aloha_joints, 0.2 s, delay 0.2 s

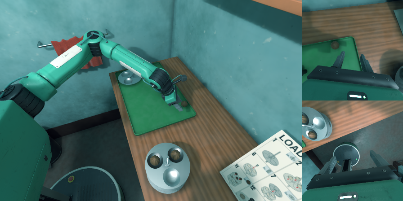R joints 124 51 -96 118 -62 98 -112, 451 -218 302, 0 0 -100, 0 -100 0, 110. L joints 104 50 -112 96 -103 52 42, 721 282 106, 51 -10 -85, -20 -98 0, 50. Torso joints 525. Base. Camera 517 -195 706, 7 66 -74, 99 -16 -4
[1.807, 0.864, -1.951, 1.682, -1.806, 0.915, 0.737, 0.46, 2.163, 0.893, -1.679, 2.061, -1.078, 1.708, -1.960, 1.00, 0.525, 0.000, 0.000, 0.000]

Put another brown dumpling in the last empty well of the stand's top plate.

[1.752, 0.836, -1.958, 1.446, -1.739, 0.864, 0.630, 0.46, 2.163, 0.893, -1.679, 2.062, -1.078, 1.708, -1.960, 1.00, 0.525, 0.000, 0.000, 0.000]
